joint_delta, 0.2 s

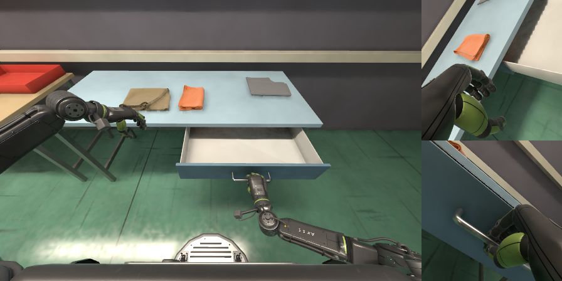R joints 10 47 -70 110 -59 -61 106, 410 -182 734, 62 0 -78, 78 2 62, 0, tips 15 41 123, 20 50 124, 3 46 123, -13 49 122, -29 56 110. L joints 62 70 -57 106 82 -58 -3, 505 303 972, 8 1 -100, -82 57 -7, 44, tips 15 -17 124, 21 -76 125, 4 -76 125, -13 -77 122, -28 -79 109. Torso joints 411. Base. Head 0 49. Camera 101 1 1377, 66 0 -75, 0 -100 0

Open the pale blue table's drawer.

R489501499511495488500500t505534481i500483491m502494497r501495498l502494498 L500501500501500500500501t500500500i500501501m500500500r500500500l500500500 B500500500 E500500
